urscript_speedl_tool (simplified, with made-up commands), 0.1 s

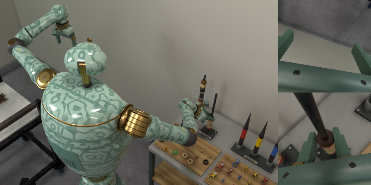R 401 1390 1234, 77 62 17, 22 -1 -98, 30. L -428 1058 1502, 0 100 0, -84 0 54, 110. Base. Camera 1536, -1 69 72, 100 1 0

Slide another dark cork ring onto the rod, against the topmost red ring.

right: speedl(in_tool([0.053, 0.000, -0.042, 0.00, 0.00, 0.00]), a=5)
right: rq_move(157)
left: speedl(in_tool([-0.004, -0.002, 0.001, 0.00, 0.00, 0.00]), a=5)
left: rq_move(0)
set_base([0.000, 0.000, 0.00])
